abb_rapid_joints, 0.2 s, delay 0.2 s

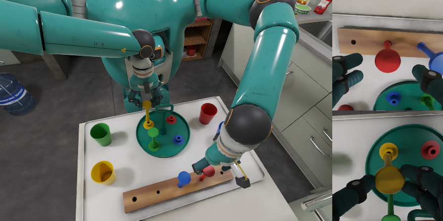R joints 115 49 -92 129 100 -70 11, 303 -55 163, 0 0 -100, 1 100 0, 29, tips 0 -23 145, 12 23 147, -12 24 146. L joints 115 33 -110 61 -58 71 -48, 583 78 157, 1 0 -100, -1 -100 0, 59, tips 0 39 145, 12 -38 147, -12 -38 147. Torso joints 471. Base. Camera 683 -111 628, -57 20 -80, 28 96 4
T_ROB_R: MoveAbsJ [115.2,48.9,-92.2,129.4,99.8,-69.9,11.2], vmax, fine, tool0;
T_ROB_R: g_MoveTo 29.1;
T_ROB_R: Set_thumb [0.0,-22.6,144.7];
T_ROB_R: Set_index [11.5,23.2,146.6];
T_ROB_R: Set_middle [-11.5,23.9,146.4];
T_ROB_L: MoveAbsJ [115.4,32.9,-109.7,61.3,-57.9,71.5,-47.6], vmax, fine, tool0;
T_ROB_L: g_MoveTo 59.4;
T_ROB_L: Set_thumb [0.0,38.7,145.2];
T_ROB_L: Set_index [11.5,-37.7,146.7];
T_ROB_L: Set_middle [-11.5,-37.8,146.7];
Set_torso [470.9];
Set_base [0.0,0.0,0.0];

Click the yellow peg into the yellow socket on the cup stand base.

T_ROB_R: MoveAbsJ [114.1,49.7,-92.4,130.4,98.0,-68.5,11.7], vmax, fine, tool0;
T_ROB_R: g_MoveTo 14.4;
T_ROB_R: Set_thumb [0.0,-4.6,137.4];
T_ROB_R: Set_index [11.5,7.3,141.7];
T_ROB_R: Set_middle [-11.5,9.5,142.4];
T_ROB_L: g_MoveTo 59.9;
T_ROB_L: Set_thumb [0.0,38.9,145.2];
T_ROB_L: Set_index [11.5,-37.8,146.7];
T_ROB_L: Set_middle [-11.5,-38.2,146.7];
Set_base [-0.1,0.0,0.0];
